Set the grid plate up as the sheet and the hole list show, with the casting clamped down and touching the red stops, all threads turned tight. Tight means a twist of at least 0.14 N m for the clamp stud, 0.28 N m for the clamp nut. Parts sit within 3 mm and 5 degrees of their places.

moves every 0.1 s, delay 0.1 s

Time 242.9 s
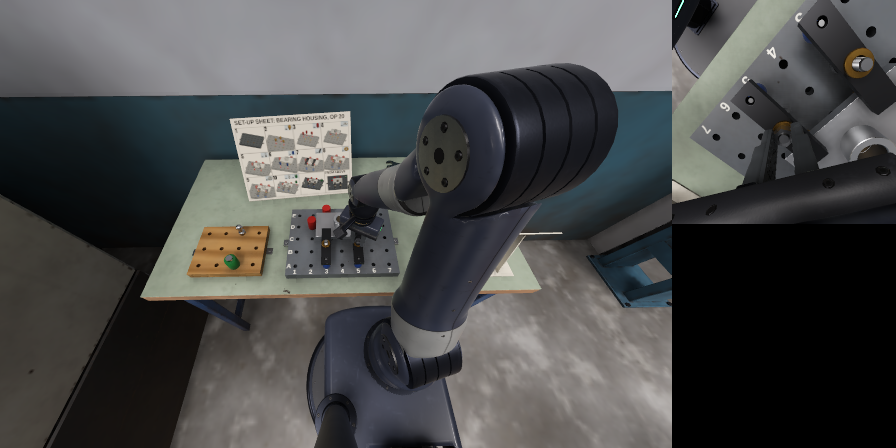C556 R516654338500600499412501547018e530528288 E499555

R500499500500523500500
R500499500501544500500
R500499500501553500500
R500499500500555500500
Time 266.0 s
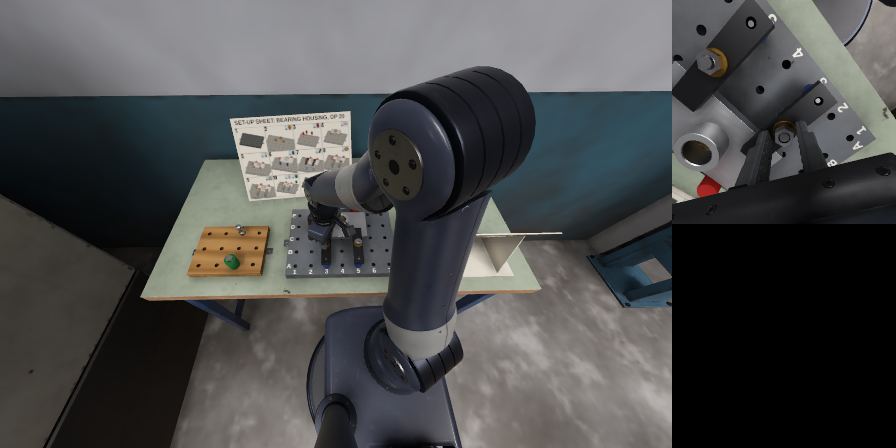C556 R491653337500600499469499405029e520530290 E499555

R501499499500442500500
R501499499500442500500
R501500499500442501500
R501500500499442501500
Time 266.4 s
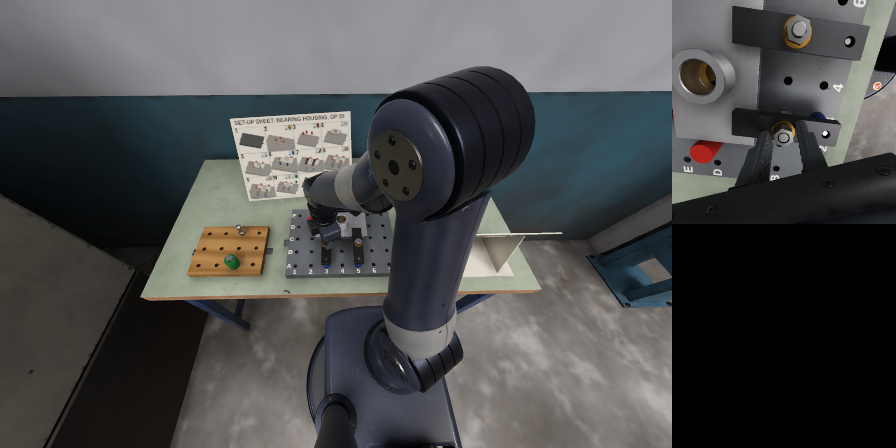C556 R491653337501600499553499415029e520530290 E499555

R501499500500442500500
R501499500500442500500
R501500500500443500500
R500500500500443500500
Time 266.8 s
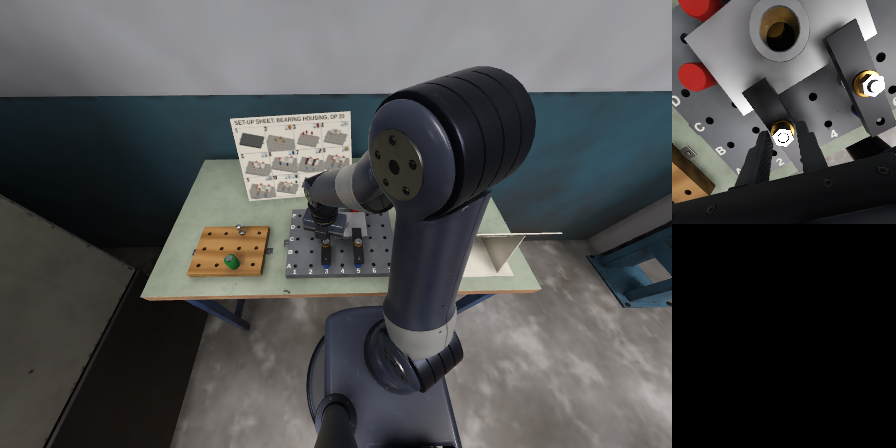C556 R492653337500600499599499487029e520530290 E499555

R500500499500443500500
R501499499500442500500
R501499500500441500500
R501500500500442500500
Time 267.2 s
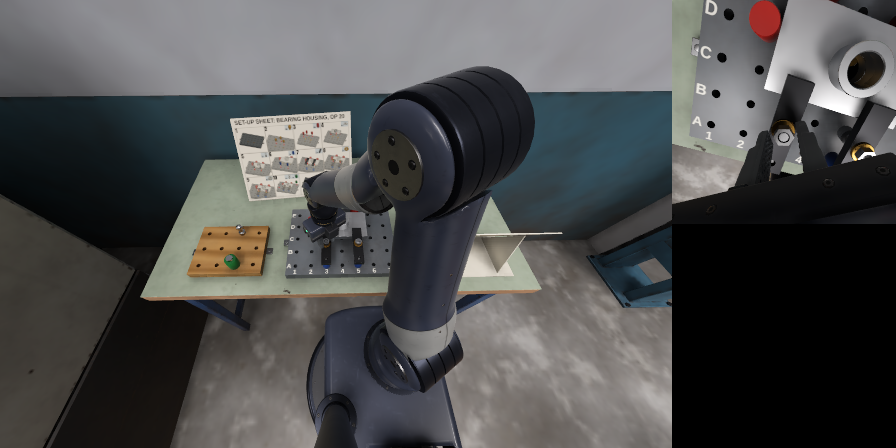C556 R491653337501600499574500567029e520530290 E499555

R501500500500442500500
R501500499500442500500
R501499500500443500500
R501499500500443500500
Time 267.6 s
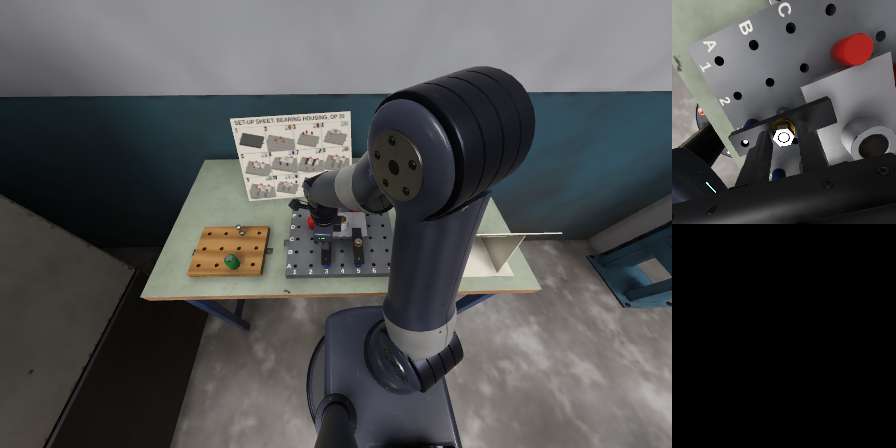C556 R491653337501600500497500600029e520530290 E499555

R501499500500441500500
R500500499499441500500
R500500499499442500500
R501500500500445501500
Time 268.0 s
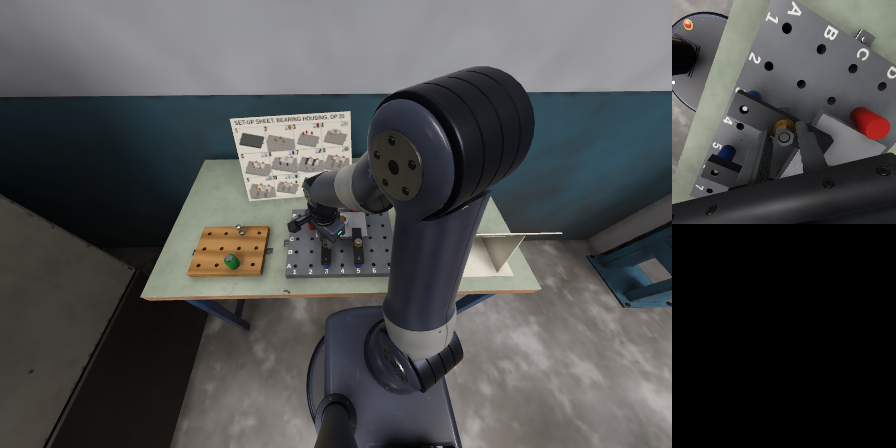C556 R491653337501600499421501561029e520530290 E499555

R501499500500462501500
R501499500500485500500
hold
hold
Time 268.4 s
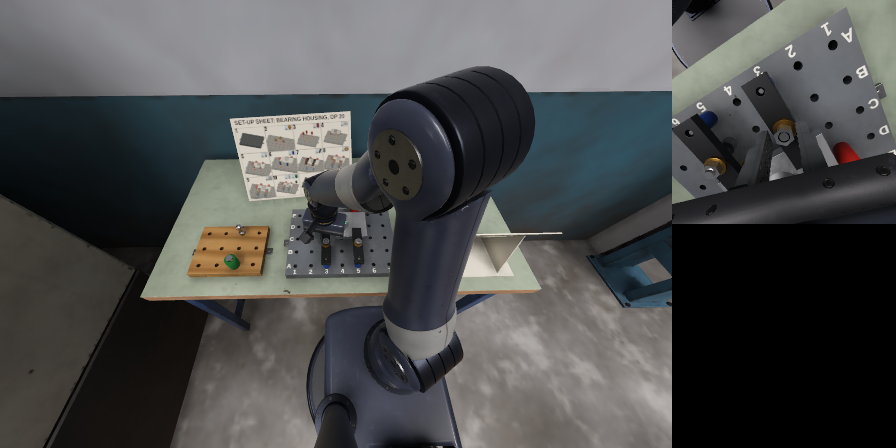C556 R491653337500600499402501520029e520530290 E499555

R501500499500501500471
hold
hold
hold
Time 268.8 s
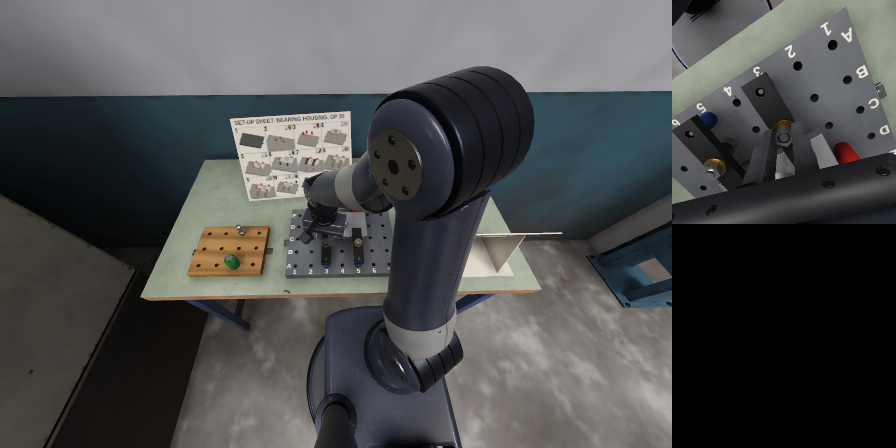C556 R491653337500600499402501521019e520530290 E499555

hold
hold
R501500500500508500500
R501500500500529500500
R501500500500546500500
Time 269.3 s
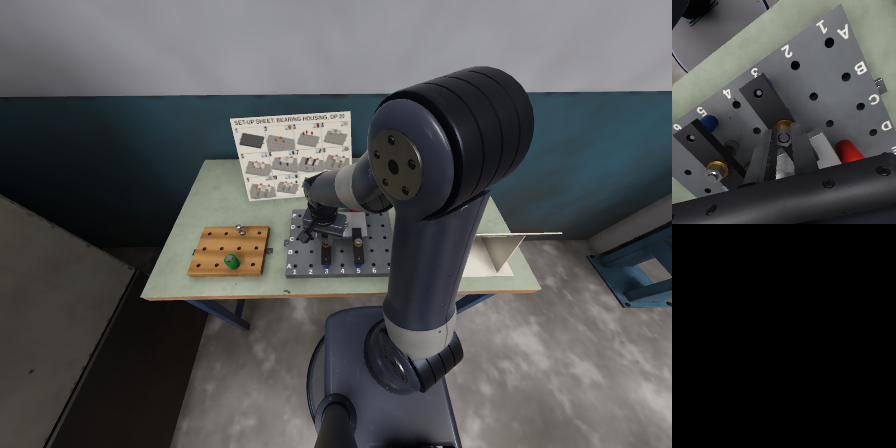C556 R491653337500600499405501532018e520530290 E499555

R501500500501552500500
R501500500501552500500
R501500500500553500500
R501500500500554500500
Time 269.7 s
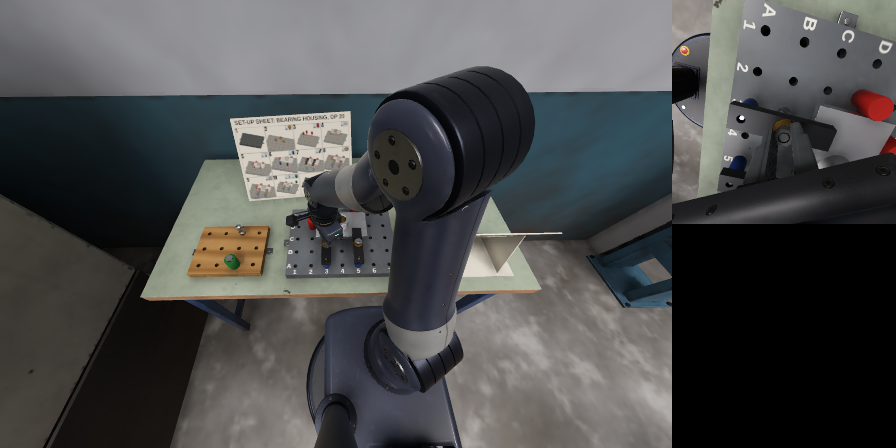C556 R491653337500600499455501589018e520530290 E499555

R501500500500552500500
R501500500500553500500
R501500500500554499500
R501500500500553499500
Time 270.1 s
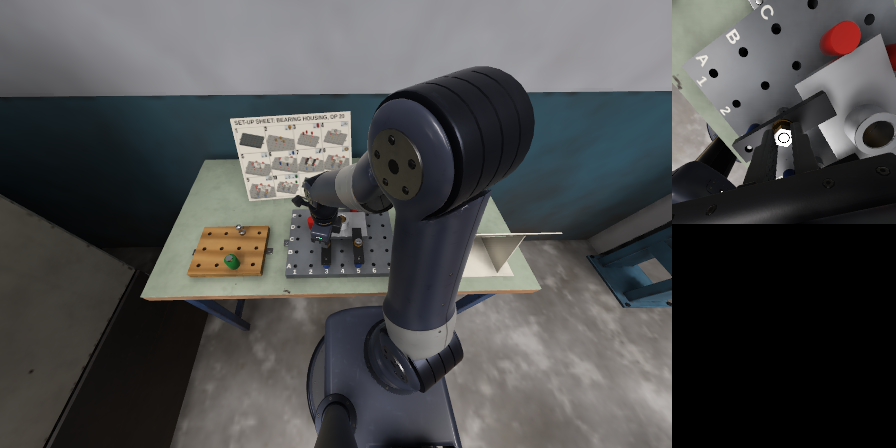C556 R491653337500600499534501594018e520530290 E499555

R501500500500553500500
R501500500500553500500
R501500500500554499500
R501500500500552499500
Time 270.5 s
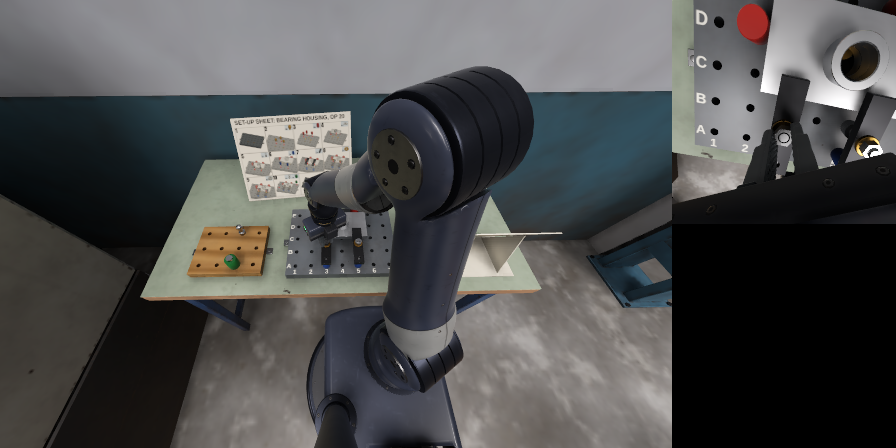C556 R491653337500600499591500541018e520530290 E499555

R501500500500552500500
R501500500500554500500
R501500500500554499500
R501500500500553499500
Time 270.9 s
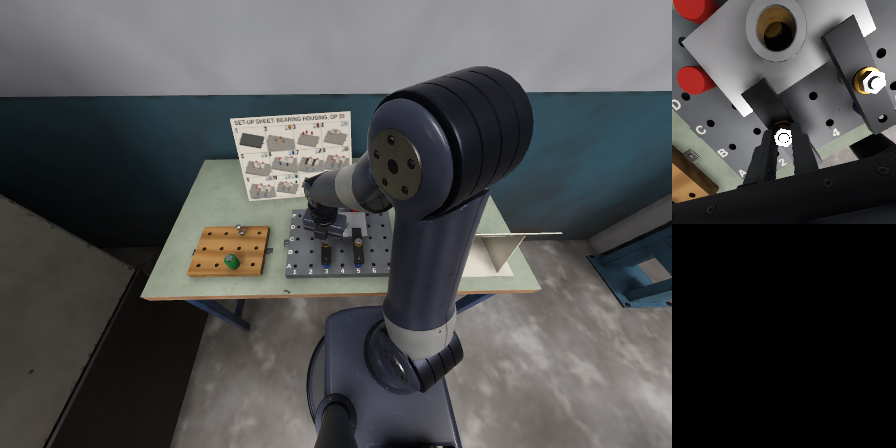C556 R491653337500600499593499463018e520530290 E499555

R501500500500553500500
R501500500500553500500
R501500500500553500500
R501500500500552500500
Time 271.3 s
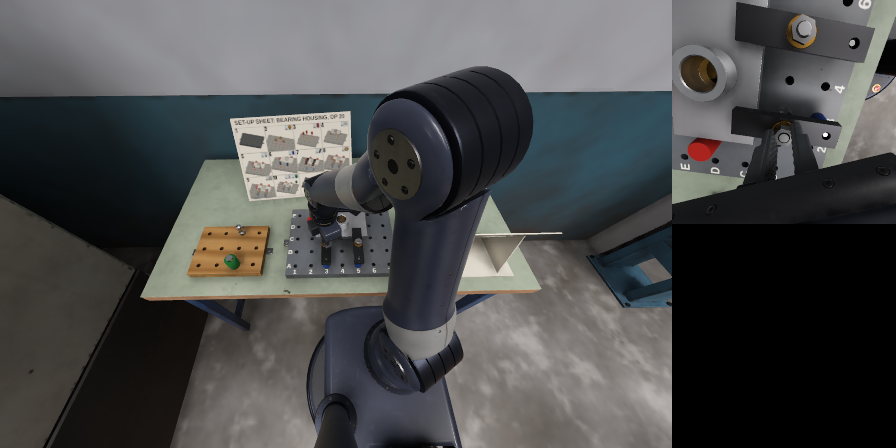C556 R491653337500600499537499407018e520530290 E499555

R501500500500553500500
R501499500500554500500
R501499500500553500500
R501499500500544500500
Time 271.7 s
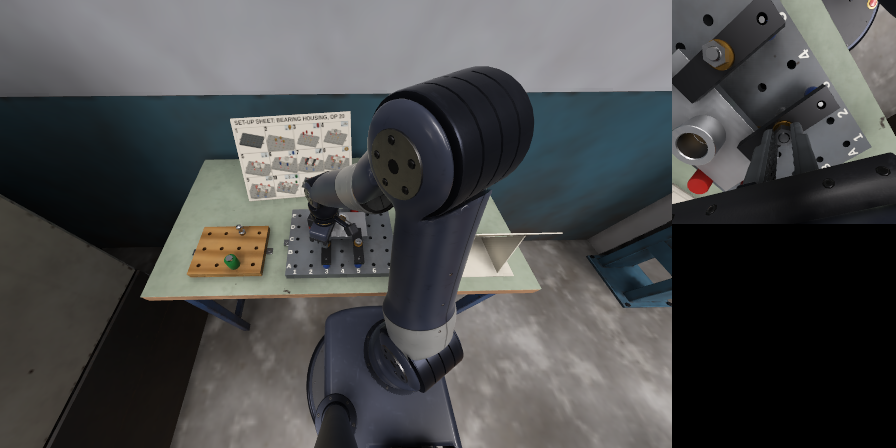C556 R491653337500600499459499409018e520530290 E499555

R501499500500524500500
hold
R501499500500501500500
hold
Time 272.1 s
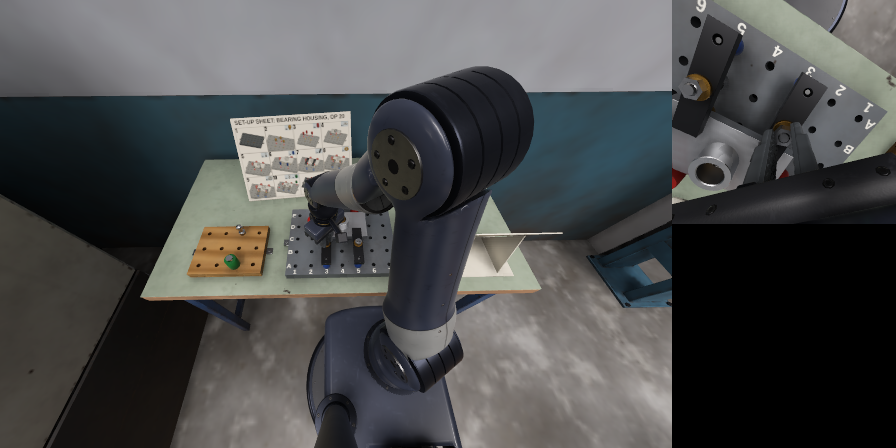C556 R491653337500600499433500426018e520530290 E499555

hold
R501499500500500500511
hold
hold
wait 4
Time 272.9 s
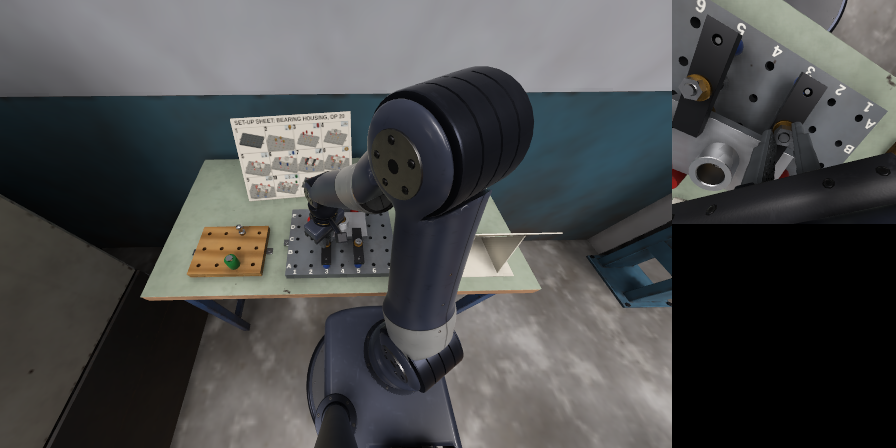C556 R491653337500600500433500426025e520530290 E499555

R501500499
R501500499500491500500
R501500499500468500500
R501500499500450500500
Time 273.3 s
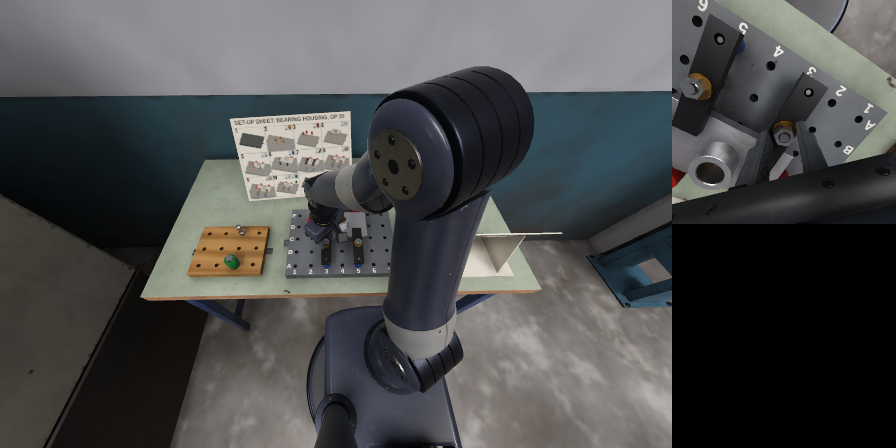C556 R491653337500600499436500423029e520530290 E499555

R501500500500444500500
R501499500500443500500
R501499500499443500500
R500499499499443500500
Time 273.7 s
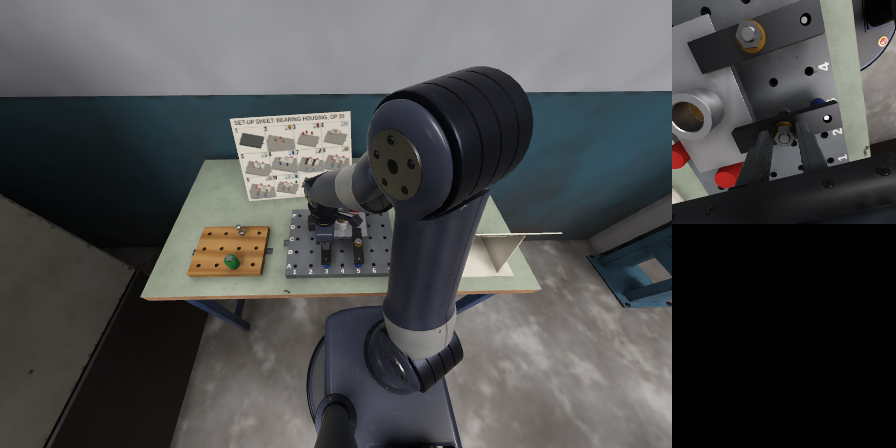C556 R492653337500600499512499401029e520530290 E499555

R500500499500443501500
R501500500500442501500
R502500500500443500500
R501499500500442500500
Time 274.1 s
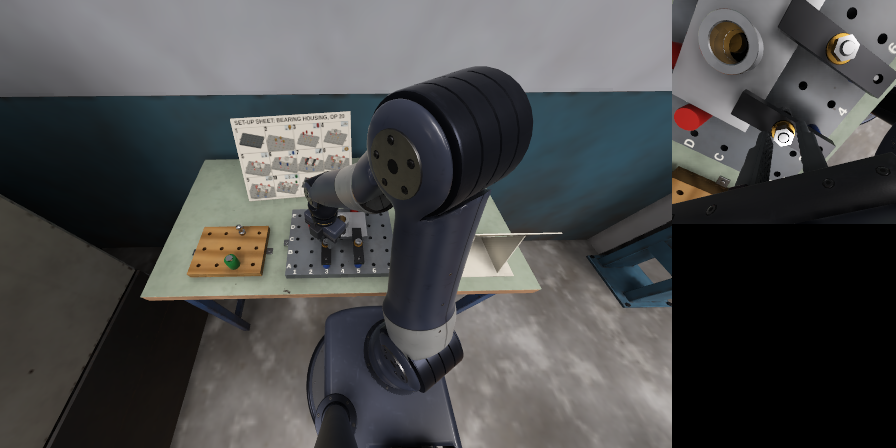C556 R491653337500600499583499445029e520530290 E499555

R500499499500443500500
R501500500500442500500
R501500500500442500500
R501499500500442500500
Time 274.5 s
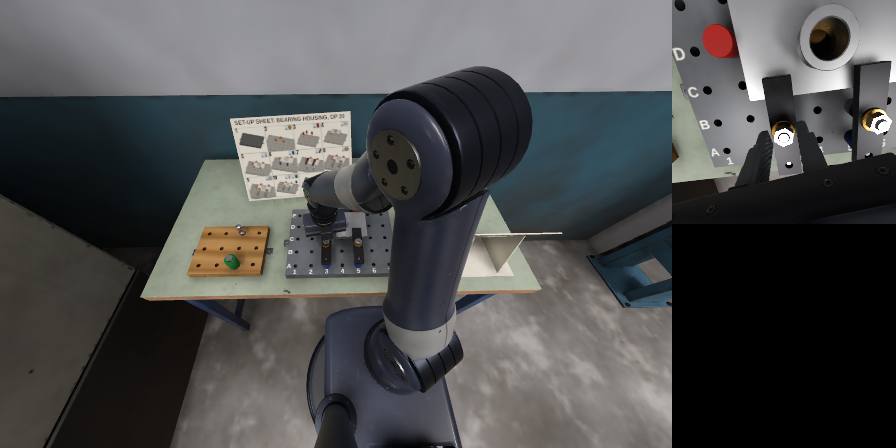C556 R491653337501600499596499529029e520530290 E499555

R501499499500442501500
R501500499500442501500
R501500500500443500500
R500500500500442500500
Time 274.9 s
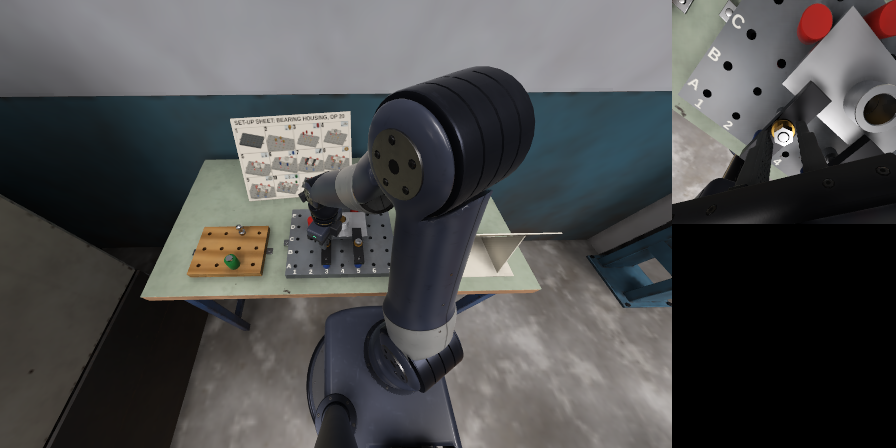C556 R492653337500600499539501592029e520530290 E499555

R500499500500442500500
R501499500500442500500
R501499500500442500500
R501500499500444500500
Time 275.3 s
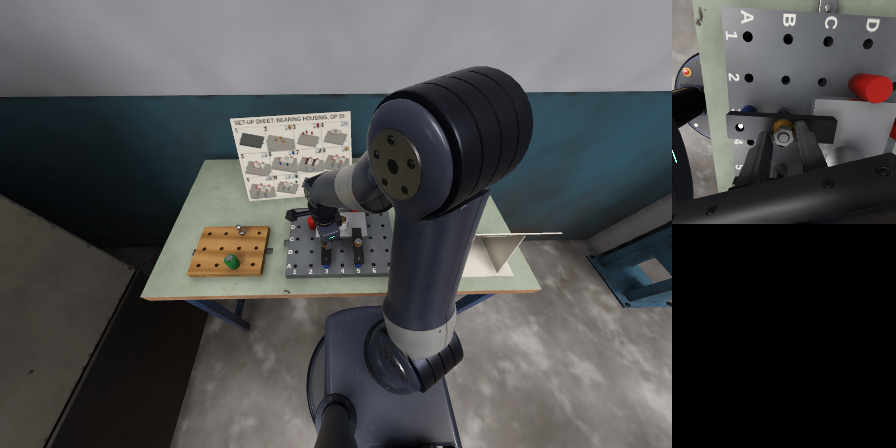C556 R491653337500600499454501589029e520530290 E499555

R501500499500443500500
R501500500500451501500
R501499500500474501500
hold
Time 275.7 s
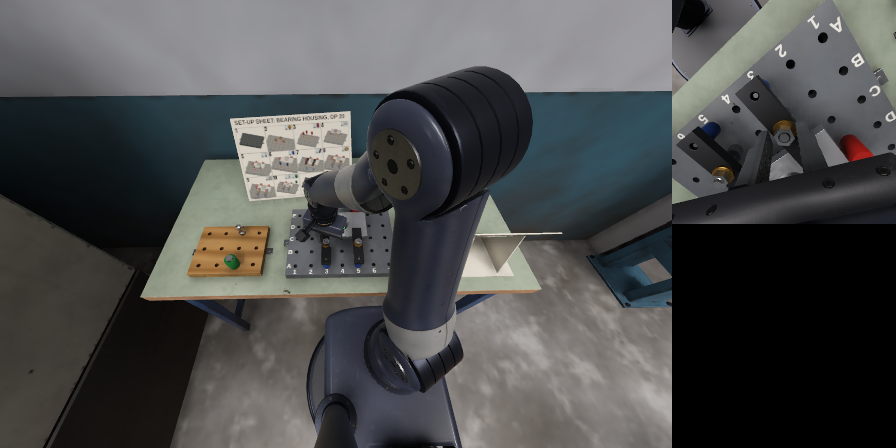C556 R491653337500600499404500528029e520530290 E499555

hold
hold
R500500500500500500471
hold
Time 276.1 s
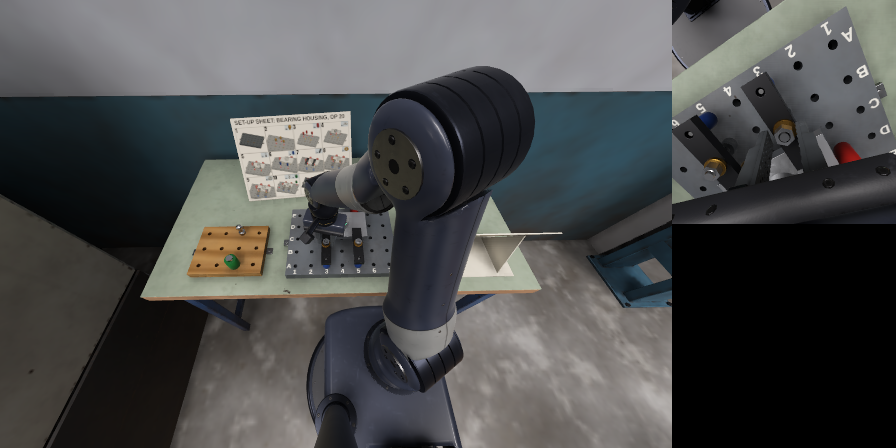C556 R492653337500600499402500521029e520530290 E499555

hold
hold
R501499499500508500500
R501500499500529500500
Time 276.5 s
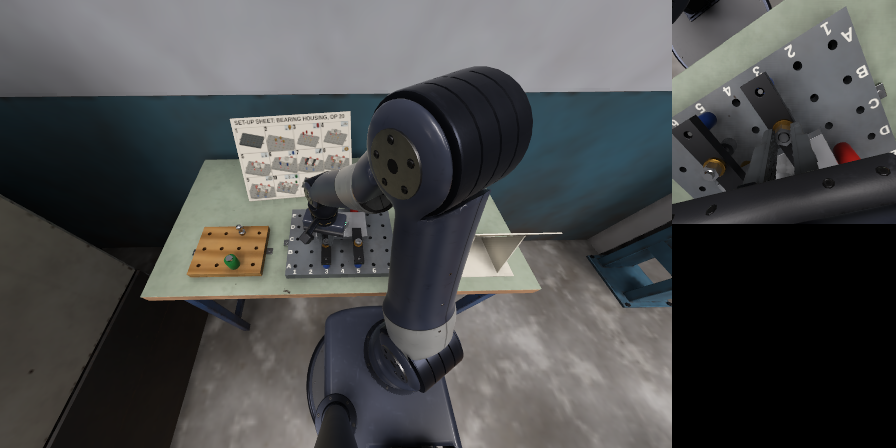C556 R491653337500600499403500523018e520530290 E499555

R501500499500546500500
R501500499500552500500
R501500499500553500500
R501500500500554500500
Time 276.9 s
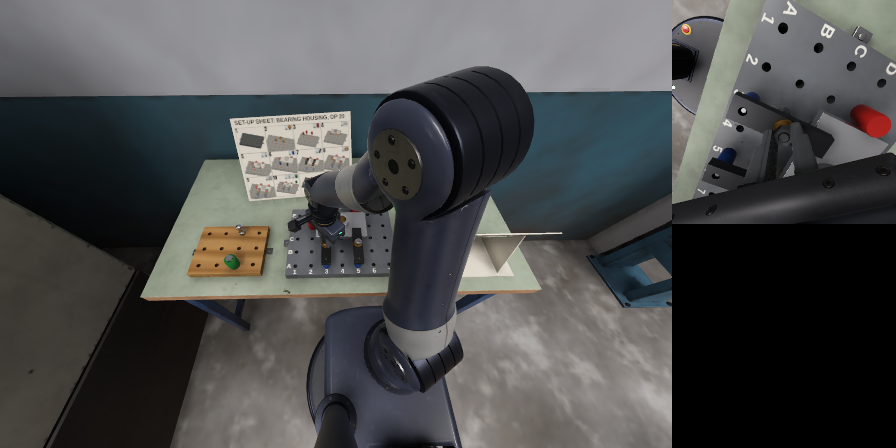C556 R491653337500600500438500579018e520530290 E499555

R501500500500553500500
R501500500500552500500
R501500500500553500500
R501500500499554500500
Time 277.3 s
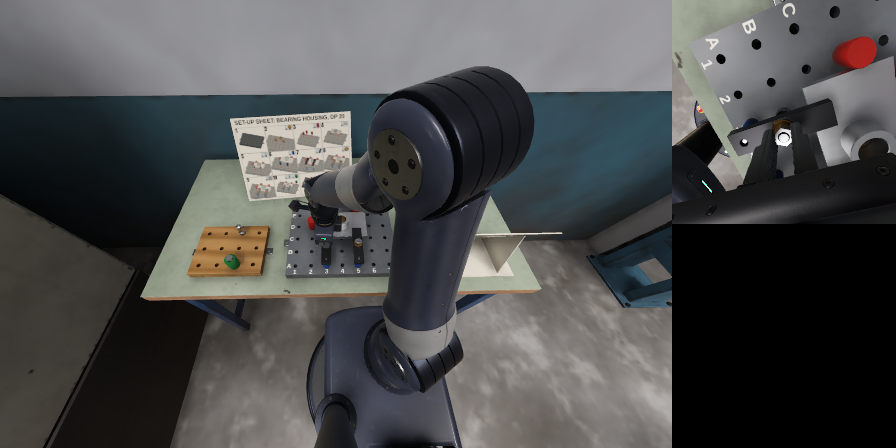C556 R491653337500600500514500599018e520530290 E499555

R501500500499552499500
R501500500500552499500
R501500500500554500500
R501499500500553500500
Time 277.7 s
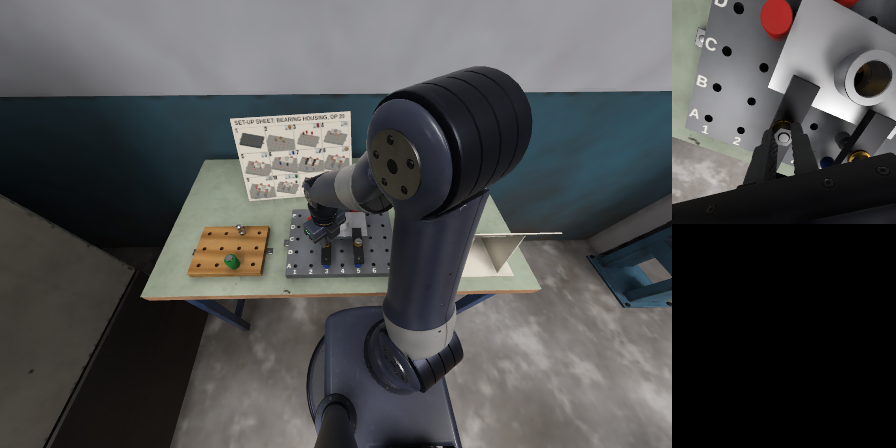C556 R491653337500600499581500559018e520530291 E499555

R501499500500553500500
R501499500500553500500
R501499500500553500500
R501499500500553500500
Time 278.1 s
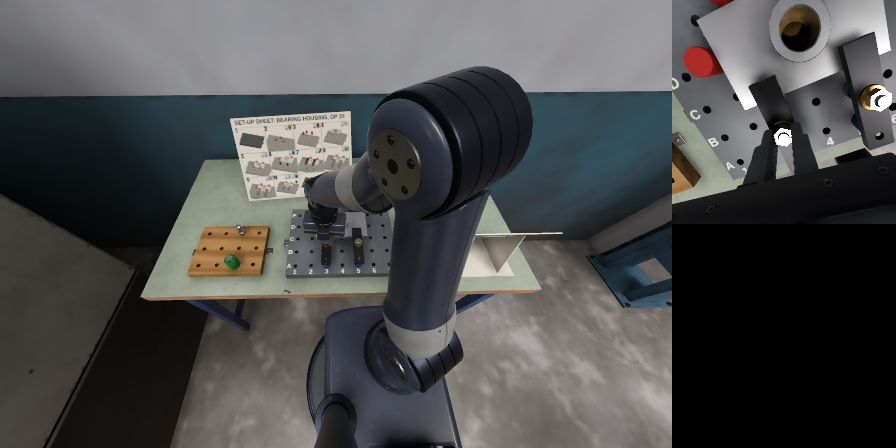C556 R491653337500600499598500482018e520530290 E499555

R501499500500553500500
R501499500500553500500
R501499500500554500500
R501499500500553500500
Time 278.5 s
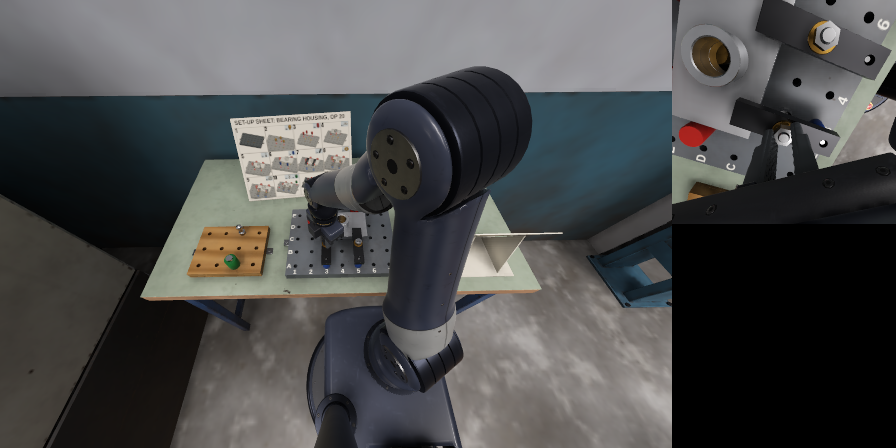C556 R491654337500600499555499416018e520530290 E499555

R502499500500553500500
R502499500500553500500
R502499500500552500500
R502499500500553500500
